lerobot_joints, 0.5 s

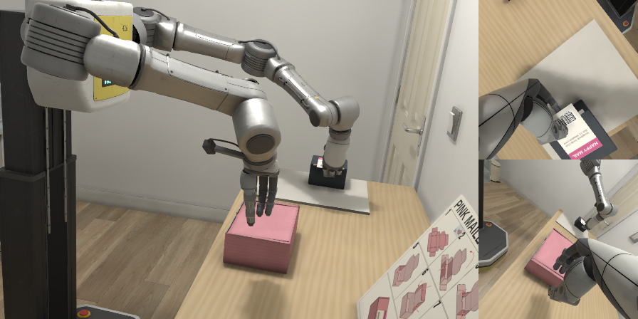R joints 69 75 -78 99 126 -54 -68, 601 -321 153, 3 0 -100, 1 100 0, 35, tips 14 25 134, 25 76 135, 7 76 135, -11 77 131. L joints 76 36 -90 65 79 -81 -42, 731 305 90, -1 82 -57, -1 57 82, 16, tips 15 -28 134, 17 -73 136, 7 -47 80, -11 -44 71. Torso joints 811. Base. Camera 753 -1254 559, -19 94 -30, 97 23 9
{"right_j1.pos": 69.4, "right_j2.pos": 75.1, "right_j3.pos": -78.4, "right_j4.pos": 98.9, "right_j5.pos": 125.8, "right_j6.pos": -53.7, "right_j7.pos": -67.6, "right_grip.pos": 34, "right_thumb_x.pos": 14.4, "right_thumb_y.pos": 25.1, "right_thumb_z.pos": 133.9, "right_index_x.pos": 24.7, "right_index_y.pos": 75.7, "right_index_z.pos": 135.2, "right_middle_x.pos": 6.5, "right_middle_y.pos": 76.5, "right_middle_z.pos": 135.0, "right_ring_x.pos": -11.5, "right_ring_y.pos": 76.7, "right_ring_z.pos": 131.3, "left_j1.pos": 76.1, "left_j2.pos": 35.9, "left_j3.pos": -89.7, "left_j4.pos": 65.3, "left_j5.pos": 79.2, "left_j6.pos": -81.3, "left_j7.pos": -41.5, "left_grip.pos": 16, "left_thumb_x.pos": 14.8, "left_thumb_y.pos": -27.8, "left_thumb_z.pos": 134.1, "left_index_x.pos": 16.5, "left_index_y.pos": -73.1, "left_index_z.pos": 135.7, "left_middle_x.pos": 6.7, "left_middle_y.pos": -47.3, "left_middle_z.pos": 80.4, "left_ring_x.pos": -10.7, "left_ring_y.pos": -43.9, "left_ring_z.pos": 71.1, "t1.pos": 810.7, "forward.pos": 0.0, "left.pos": 0.0, "turn_left.pos": 0.0}

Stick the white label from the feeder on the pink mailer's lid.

{"right_j1.pos": 69.4, "right_j2.pos": 75.1, "right_j3.pos": -78.4, "right_j4.pos": 98.9, "right_j5.pos": 125.8, "right_j6.pos": -53.7, "right_j7.pos": -67.6, "right_grip.pos": 34, "right_thumb_x.pos": 14.6, "right_thumb_y.pos": 25.0, "right_thumb_z.pos": 134.4, "right_index_x.pos": 24.7, "right_index_y.pos": 76.0, "right_index_z.pos": 135.7, "right_middle_x.pos": 6.5, "right_middle_y.pos": 76.4, "right_middle_z.pos": 135.5, "right_ring_x.pos": -11.5, "right_ring_y.pos": 76.6, "right_ring_z.pos": 131.3, "left_j1.pos": 75.9, "left_j2.pos": 36.3, "left_j3.pos": -89.7, "left_j4.pos": 65.5, "left_j5.pos": 79.1, "left_j6.pos": -81.2, "left_j7.pos": -41.8, "left_grip.pos": 9, "left_thumb_x.pos": 15.8, "left_thumb_y.pos": -32.8, "left_thumb_z.pos": 134.1, "left_index_x.pos": 16.5, "left_index_y.pos": -67.1, "left_index_z.pos": 135.7, "left_middle_x.pos": 6.6, "left_middle_y.pos": -47.3, "left_middle_z.pos": 80.7, "left_ring_x.pos": -10.7, "left_ring_y.pos": -43.9, "left_ring_z.pos": 71.2, "t1.pos": 810.7, "forward.pos": -0.1, "left.pos": 0.0, "turn_left.pos": 0.0}
